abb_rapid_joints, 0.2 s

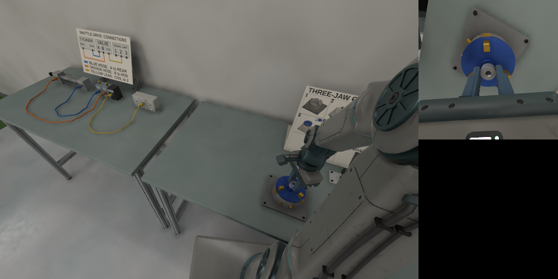R joints 26 6 7 138 -2 36 59, 355 -103 103, 0 -1 -100, 97 24 0, 25. Torso joints 513. Base. Camera 3 158 674, 68 7 -73, 11 -99 0
MoveAbsJ [25.8,5.9,7.0,138.1,-1.7,36.0,58.8], vmax, fine, tool0;
g_MoveTo 24.8;
Set_torso [512.8];
Set_base [0.0,0.0,0.0];

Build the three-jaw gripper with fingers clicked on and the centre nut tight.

MoveAbsJ [25.6,5.9,7.0,138.1,-1.7,36.2,90.5], vmax, fine, tool0;
g_MoveTo 19.5;
Set_base [-0.1,0.0,0.0];
